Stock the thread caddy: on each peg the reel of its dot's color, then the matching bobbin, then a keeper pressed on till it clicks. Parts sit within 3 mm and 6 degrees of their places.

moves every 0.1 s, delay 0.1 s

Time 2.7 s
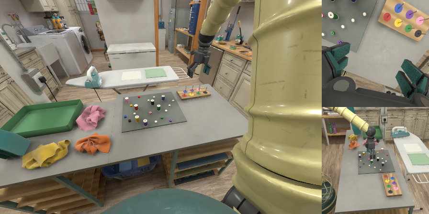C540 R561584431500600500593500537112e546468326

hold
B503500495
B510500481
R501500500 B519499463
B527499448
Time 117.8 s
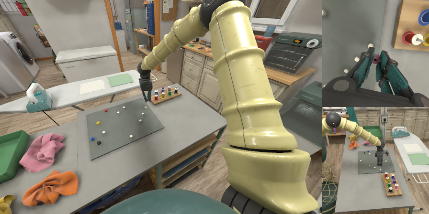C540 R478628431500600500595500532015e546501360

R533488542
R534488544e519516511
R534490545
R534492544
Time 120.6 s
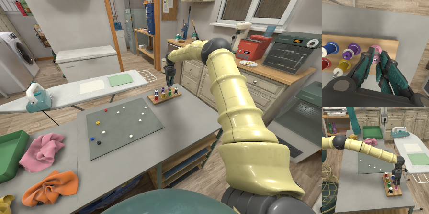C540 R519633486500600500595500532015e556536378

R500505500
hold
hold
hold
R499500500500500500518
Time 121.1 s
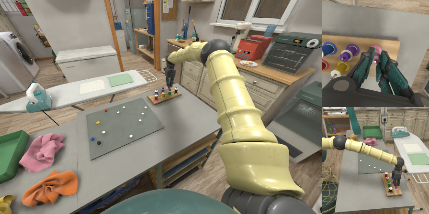C540 R519635486500600500595500532015e556536378

hold
hold
R500499499
R500499499
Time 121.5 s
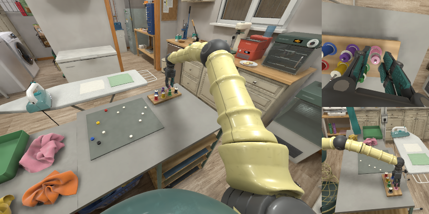C540 R519635486500600500595500532034e556536378

hold
hold
R499488499
R498475499
R491462495e501482494
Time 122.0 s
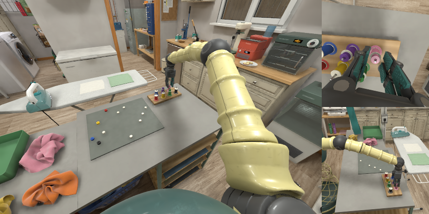C540 R519632486500600500595500532034e556534377

R482460489
R469470483
R457484477
R452495475
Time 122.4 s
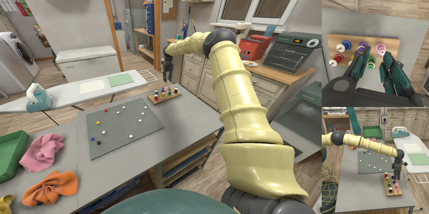C540 R509618481500600501595500532034e552524373

R452499475e481487495
R453503474
R453504475
R451506475
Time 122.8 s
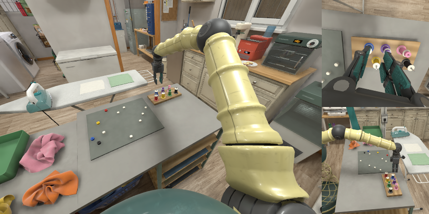C540 R489618470500600500595500532034e543518371

R451507474
R453509475e476498497
R454510475
R454512475
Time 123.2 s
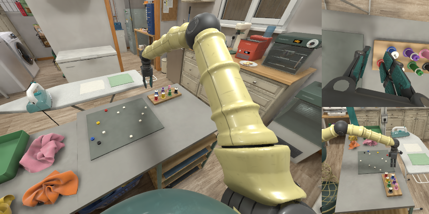C540 R468622459500600500595500532034e532517369

R452511475
R452511475
R454511476e473505496
R454511475
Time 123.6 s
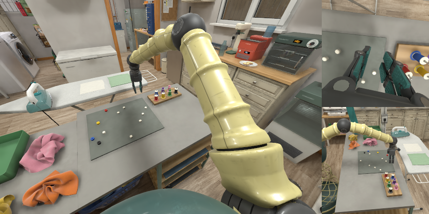C540 R448627448500600500595500532034e519518366

R454511475
R452511474
R453511475
R454511476
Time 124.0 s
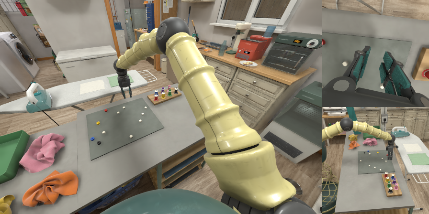C540 R428632437500600500595500532034e505520363

R454511476e470513493
R453512475
R454511476
R457510477
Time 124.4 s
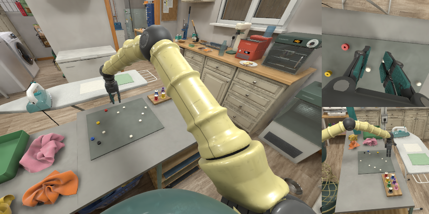C540 R408637427500600500595500532034e490526359

R461509479
R472507485
R484504491
R492502495
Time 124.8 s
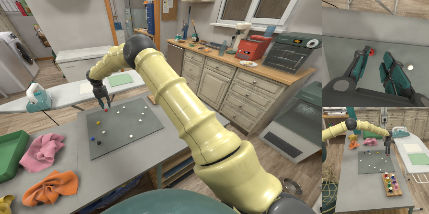C540 R394640419501600500595499532034e481530355

R496500498
hold
hold
hold
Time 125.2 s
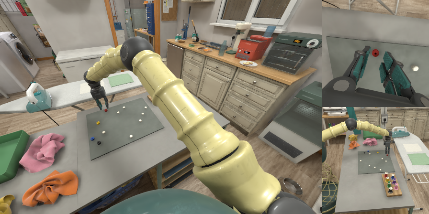C540 R392641418500600500595500532034e480531355

R500510500
R500520501
R500522501
R500516500
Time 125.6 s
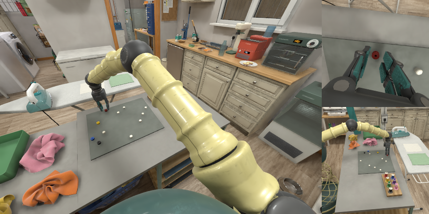C540 R392647418500600500595500532034e479535355

R500509499e501507504
R500505499
hold
hold
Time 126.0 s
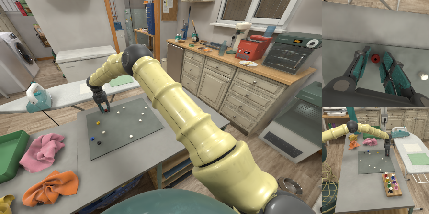C540 R392650418500600500595500532034e479537356

hold
R500499500500500500466
hold
hold
hold
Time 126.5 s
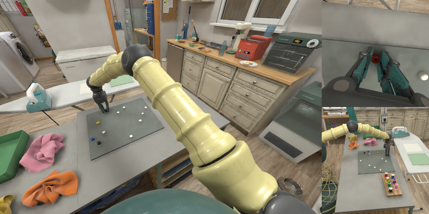C540 R392650418500600500595500532016e479537357

hold
hold
R504490501
R511481503
R526477508
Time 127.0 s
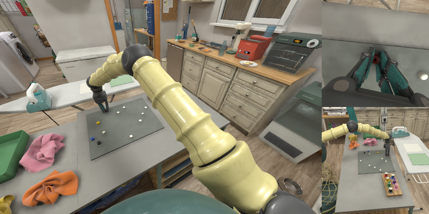C540 R393648418500600500595500532015e482533356

R540481513
R547484516
R548487516
R549488516e538482510
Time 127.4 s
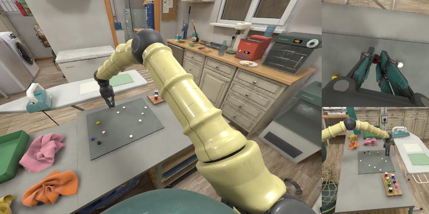C540 R410640424500600500595500532015e495522359

R548488515
R549488516
R549487516
R549488516
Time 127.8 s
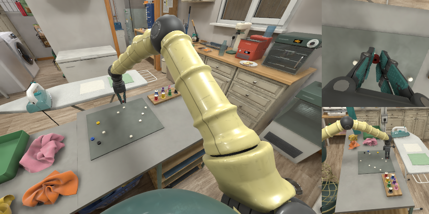C540 R431635431500600500595500532015e511515362

R549488516e537489505
R549489516
R549488516
R548488515
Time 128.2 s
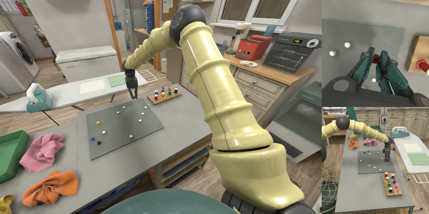C540 R452630438500600500595500532015e527510364

R548487516
R549488516e537495502
R548489515
R545489514
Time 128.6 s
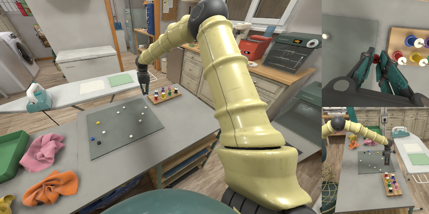C540 R473625445500600500595500532015e543507364

R539490512
R528493509
R516495506
R508497503
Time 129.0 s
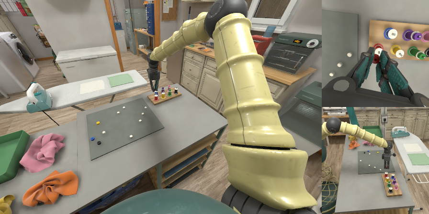C540 R488621450499600500595501532015e551506364

R504498501
hold
hold
hold
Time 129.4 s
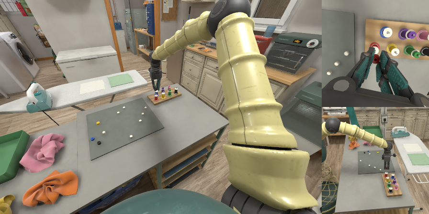C540 R490621451500600500595500532015e551506364

R499509499
R499517499
R499520499e500510506
R499517500
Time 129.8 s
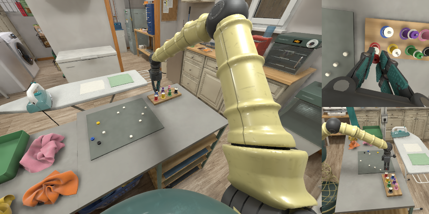C540 R490626451500600500595500532015e551509365

R500513499
R500509499
R500511499
R500516499
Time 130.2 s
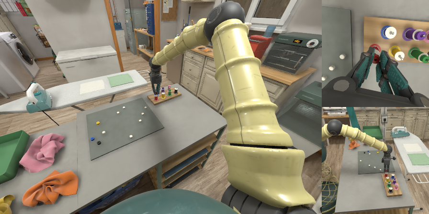C540 R490630451500600501595500532015e550510367

R500518500
R500509500
R501500500
R500500500
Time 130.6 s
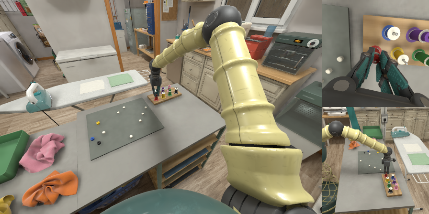C540 R489634450500600500595500532015e550512368

hold
hold
R500500500500500500518
hold
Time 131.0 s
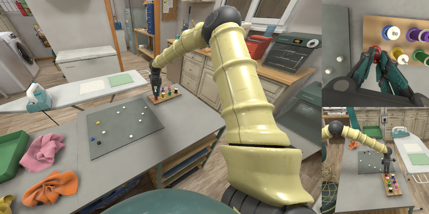C540 R490635450500600500595500532015e550513368

hold
hold
hold
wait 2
R500488499
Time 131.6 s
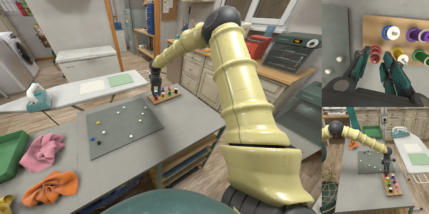C540 R490635450500600500595500532034e550513368

R499475498
R492463494
R483460488e497480487
R470471481e489483488
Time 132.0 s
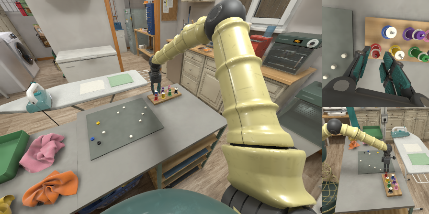C540 R487623449499600500595500532034e550505363

R461485475e480486490
R455496472e473490492
R454501471e471492493
R455506470e471496494
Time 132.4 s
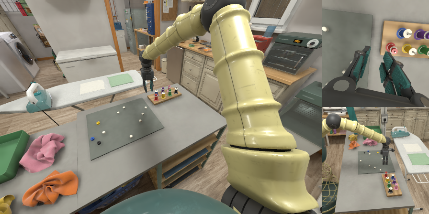C540 R471617438500600500595500532034e539500359

R455508471
R456511472
R456512472
R456512471e470503495
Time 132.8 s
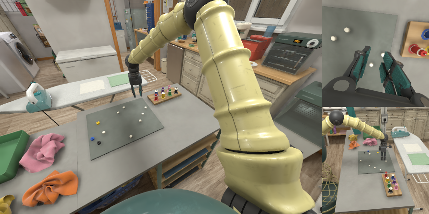C540 R452621426500600500595500532034e525499356

R456513471
R457514472
R456514472
R456513471
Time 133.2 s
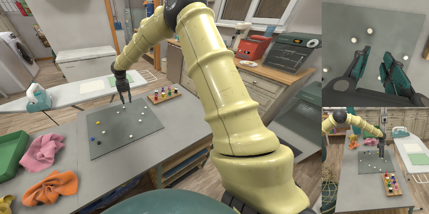C540 R433627413500600500595500532034e510502353

R457513472e468508493
R457513472e469510493
R456514472
R456514472
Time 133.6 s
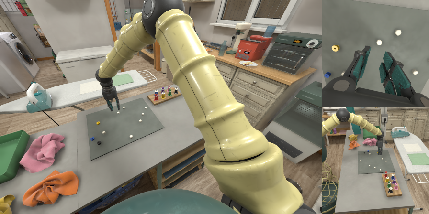C540 R414633401500600500595500532034e495506349

R457512472
R460512473
R465512477e475513492
R475508484
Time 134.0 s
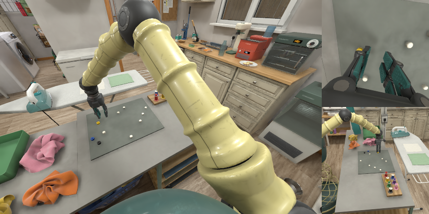C540 R396639390500600500595500532034e482511344

R484505490
R492502494
R496501497
R498500499
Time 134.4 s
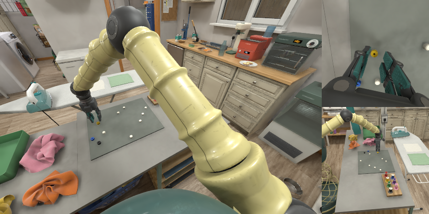C540 R390641386500600500595500532034e479513343

hold
hold
hold
R501510500
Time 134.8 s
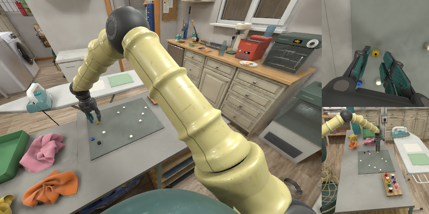C540 R390641385500600500595500532034e478513343

R501520500
R500522499
R500515500
R501509500
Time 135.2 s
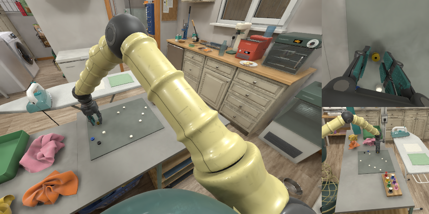C540 R390649385500600500595500532034e476517344

R501505500
R500502500
hold
hold
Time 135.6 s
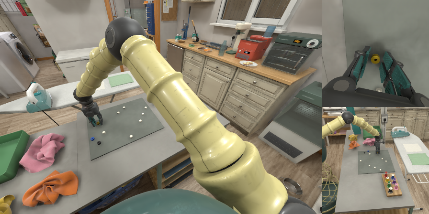C540 R390650385500600500595500532034e476518344

hold
hold
R500500500500500500466
hold
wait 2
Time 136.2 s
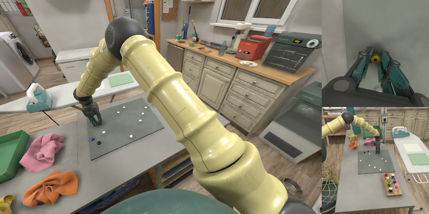C540 R390650385500600500595500532017e476518344

hold
hold
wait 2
R505489503
R512480508
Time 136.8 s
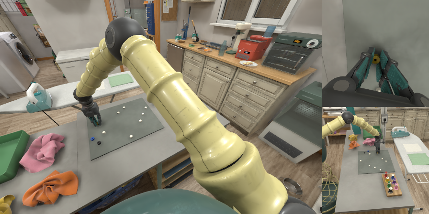C540 R391649386500600500595500532016e477517344

R526478516
R539484524e533485513
R545487530e539487517
R547490530
